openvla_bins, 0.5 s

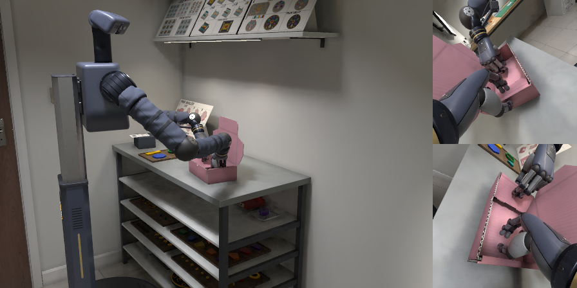R -2 152 1896, 1 97 23, -19 -22 96, 18, tips 14 30 124, 24 63 125, 6 64 125, -10 40 66, -21 39 59. L -70 75 2026, 6 99 15, -46 -10 88, 25, tips 16 -26 124, 23 -66 124, 6 -66 124, -10 -41 61, -21 -40 55. Base. Camera 1457, 0 -97 -23

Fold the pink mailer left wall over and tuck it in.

128 128 128 128 128 128 43 129 127 129 127 129 129 128 128 128 128 128 128 128 128 128 129 133 129 148 127 140 69 127 132 129 128 127 129 128 127 128 128 128 128 127 128 128 128 128 128
